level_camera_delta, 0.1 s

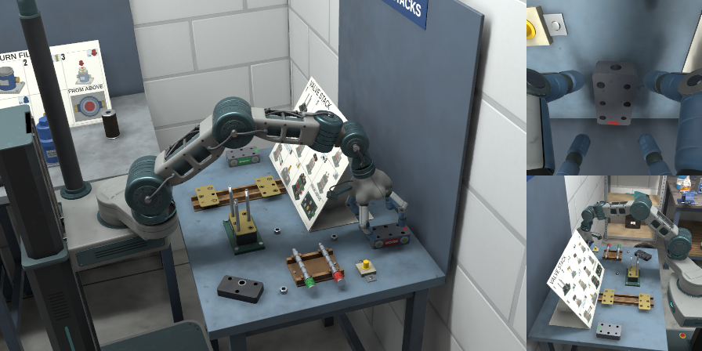R 253 1007 1319, 31 95 2, 51 -18 84, 95, tips 0 -58 158, 57 0 157, 0 57 158, -57 0 158. Base. Camera 1080, -3 54 84, 100 5 0

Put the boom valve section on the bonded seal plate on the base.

R518533501501502520501t500500500i500500500m500500500r500500500 B500500500
